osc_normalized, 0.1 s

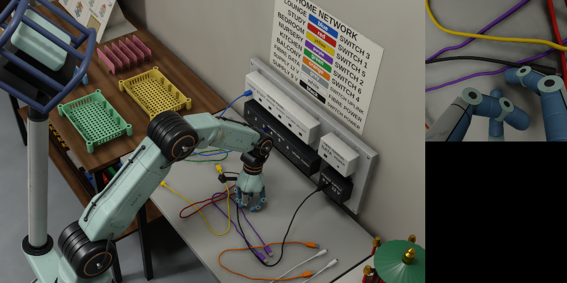R 487 -8 17, -19 -12 -97, 83 50 -23, 30, tips 0 28 102, 18 10 146, -17 10 146. Base. Camera -269 -919 1465, 40 59 -70, 83 -56 1

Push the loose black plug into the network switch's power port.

[0.000, 0.000, 0.000, 0.000, 0.000, 0.000, 0.94, 0.000, 0.000, 0.000, -0.011, -0.010, -0.015, 0.013, -0.009, -0.015, 0.000, 0.000, 0.000]
